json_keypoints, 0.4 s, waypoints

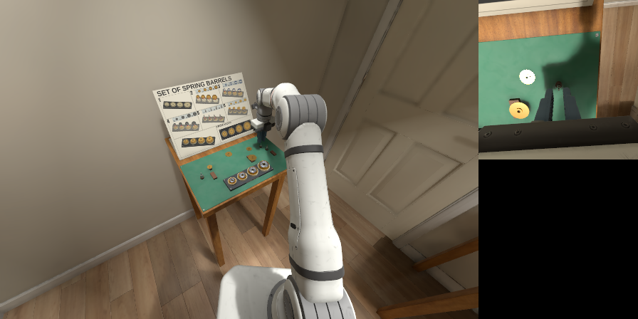R 719 88 52, 0 0 -100, 58 -81 0, 15. Base. Camera 6 155 595, 72 5 -70, 6 -100 0
{"arm": {"points": [718.1, 88.1, 172.4, 708.3, 102.5, 52.4, 728.9, 73.7, 52.4]}, "base": [0.0, 0.0, 0.000]}

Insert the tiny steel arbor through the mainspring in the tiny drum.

{"arm": {"points": [721.3, 89.4, 154.6, 711.6, 103.8, 34.5, 732.2, 75.1, 34.6]}, "base": [0.2, 0.0, 0.000]}
